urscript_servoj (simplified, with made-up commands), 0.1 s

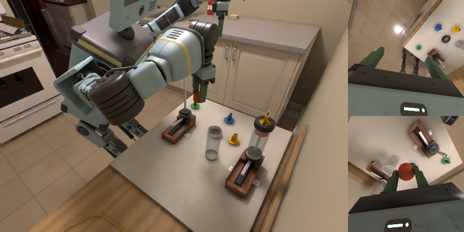R joints 148 43 -93 104 -66 100 -151, 468 -207 270, 0 0 -100, -54 84 0, 42. L joints 151 30 -85 77 -67 115 -126, 516 189 379, 0 0 -100, 0 -100 0, 110. Torso joints 360. Base. Camera 516 -781 657, -18 74 -64, 98 21 -4
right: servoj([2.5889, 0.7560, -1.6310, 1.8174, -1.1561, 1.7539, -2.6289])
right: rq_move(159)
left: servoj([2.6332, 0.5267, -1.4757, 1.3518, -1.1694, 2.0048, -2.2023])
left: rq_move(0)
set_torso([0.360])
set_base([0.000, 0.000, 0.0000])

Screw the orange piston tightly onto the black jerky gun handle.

right: servoj([2.5873, 0.6836, -1.5892, 1.8906, -1.1061, 1.7227, -2.6674])
right: rq_move(182)
left: servoj([2.6340, 0.5268, -1.4755, 1.3515, -1.1693, 2.0053, -2.2022])
